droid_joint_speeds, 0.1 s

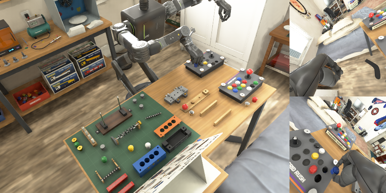R joints 103 17 -91 107 58 -83 83, 491 39 894, -1 0 -100, 99 17 -1, 12, tips 15 27 124, 15 65 126, 7 44 64, -10 42 58, -21 41 52. L joints 141 101 -101 125 77 -91 39, 369 463 993, 0 0 -100, -95 -31 0, 0, tips 12 -44 121, 24 -48 125, 6 -53 126, -10 -42 61, -22 -40 55. Torso joints 195. Base. Camera 1192 -866 1735, -59 40 -70, 63 77 -10

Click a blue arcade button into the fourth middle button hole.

[-0.07, -0.08, -0.01, -0.05, -0.04, 0.17, -0.17, 1.00, 0.000, 0.000, 0.000, 0.000, 0.000, 0.000, 0.000, 0.000, 0.000, 0.000, 0.000, 0.000, 0.000, 0.000, 0.000, -0.02, 0.01, -0.03, 0.01, -0.02, 0.03, 0.01, 1.00, 0.000, 0.000, 0.000, 0.000, 0.000, 0.000, 0.000, 0.000, 0.000, 0.000, 0.000, 0.000, 0.000, 0.000, 0.000, 0.010, 0.000, 0.000, 0.00]
